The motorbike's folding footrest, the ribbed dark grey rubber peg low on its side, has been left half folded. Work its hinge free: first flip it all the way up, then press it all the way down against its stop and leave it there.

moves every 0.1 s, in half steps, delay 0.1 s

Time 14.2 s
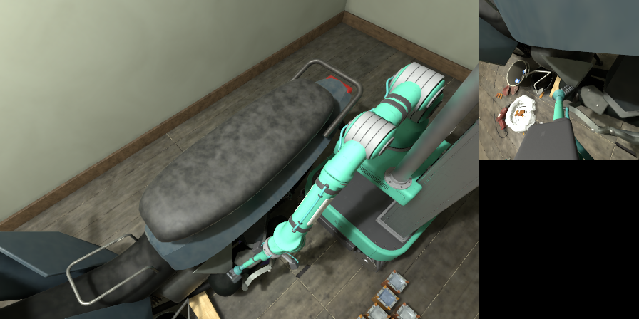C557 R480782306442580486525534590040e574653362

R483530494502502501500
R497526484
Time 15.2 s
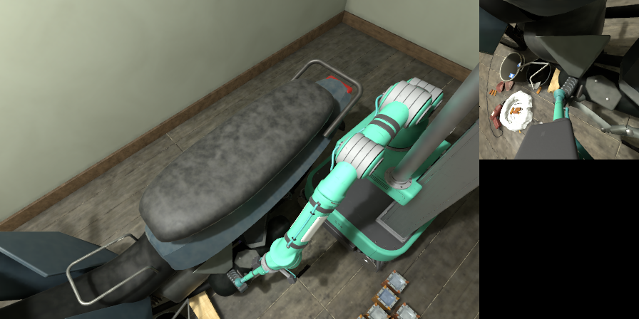C557 R484798295446583485526534590040e573666354

R510532489497500497500
R507526492497500497500
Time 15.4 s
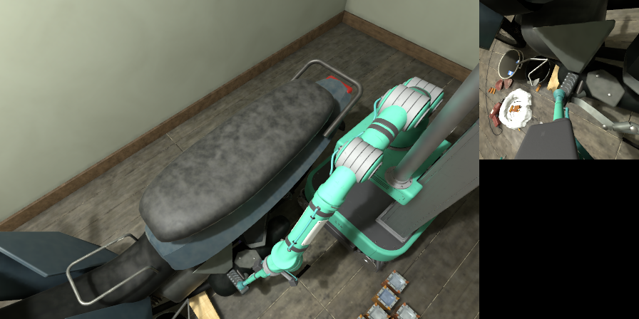C557 R485802294447583484526534590040e573669353

R506526494
R504524495498498499500
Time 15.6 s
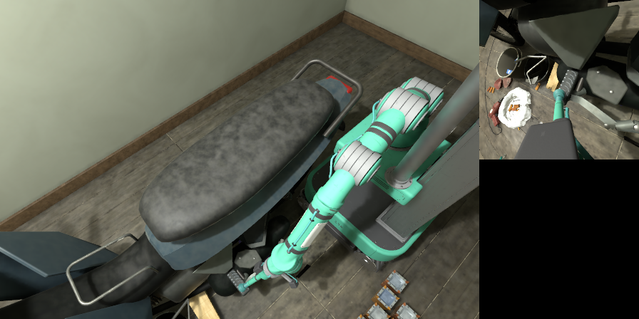C557 R486805293448584483527535590040e572671352

R503522497
R502516501498500499500
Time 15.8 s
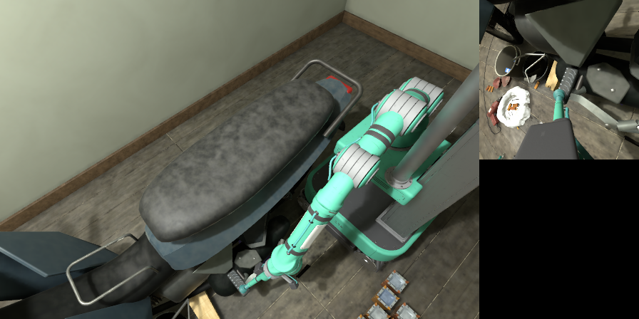C557 R486808292448584482526535590040e572674352

R504516501
R503510503
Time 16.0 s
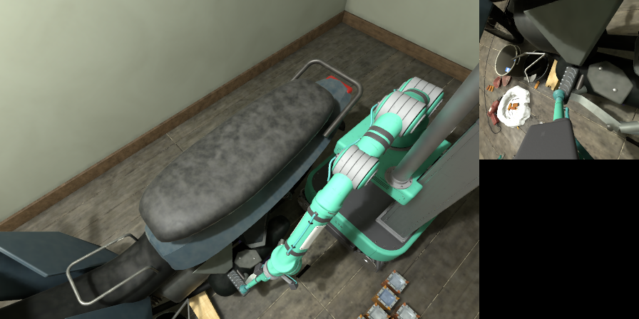C557 R486809292448584482527536590040e572675352

hold
hold
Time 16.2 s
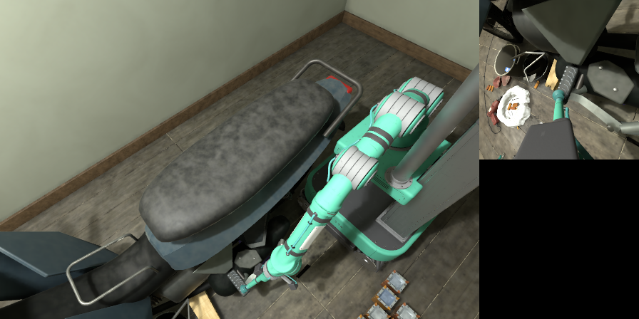C557 R486809292448584482526536590040e572675352

hold
R511488506
R520466509
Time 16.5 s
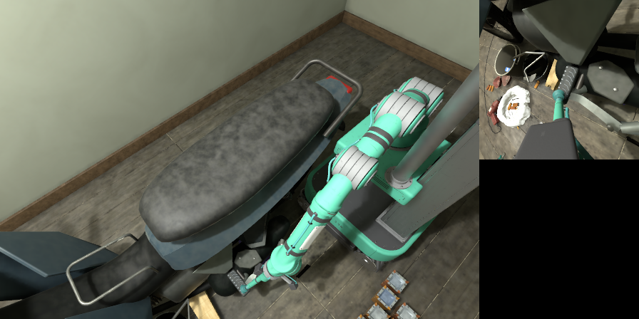C557 R486809292448584482527536590040e573673352

R528444510
R531426508
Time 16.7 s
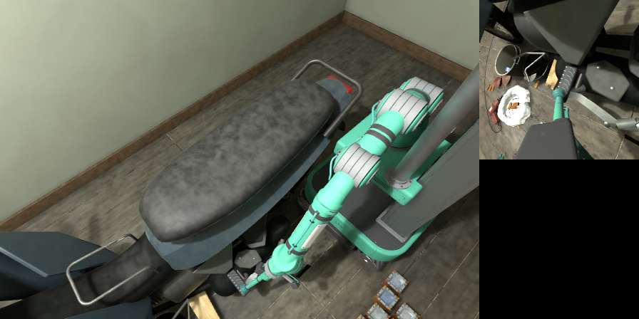C557 R489805293449584482527536590040e575668353

R537420510
R540428514
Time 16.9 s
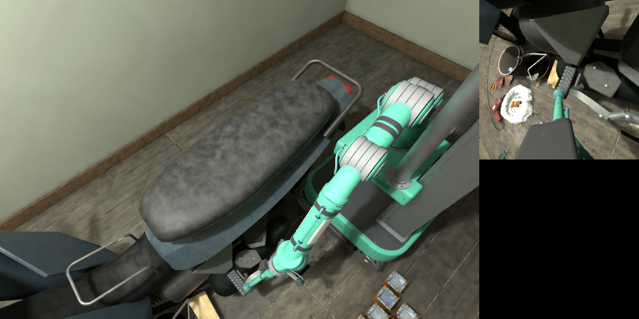C557 R492797294448584482526536589040e578659355

R534442512
R527458509
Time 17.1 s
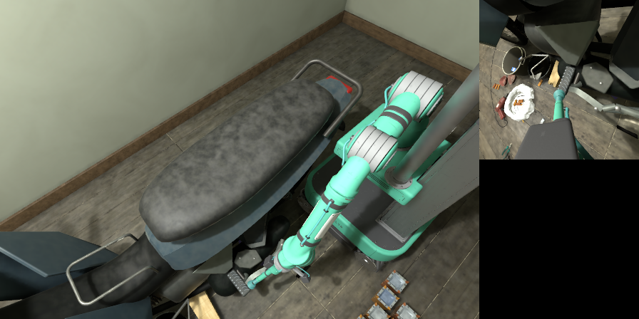C557 R496789295448583481526536589040e581652356

R515478505
hold
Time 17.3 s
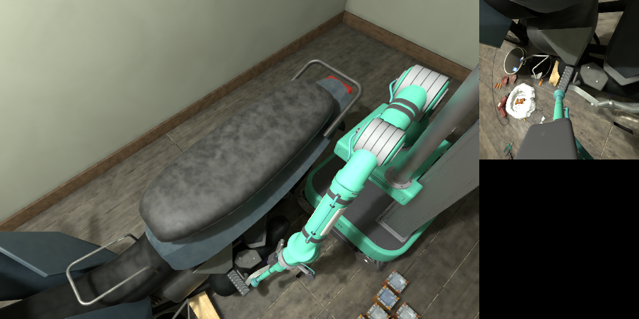C557 R499785296448584482526536589040e582649357

hold
hold
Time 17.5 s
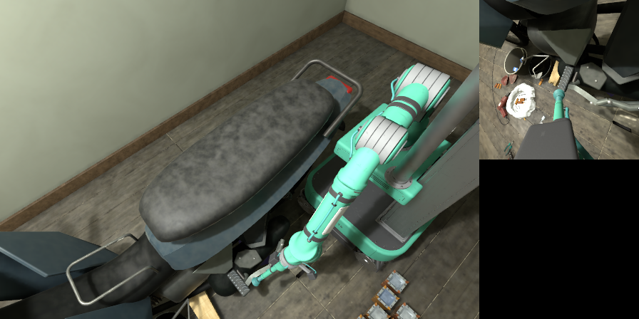C557 R499786296448584482527536590040e582649357

hold
hold
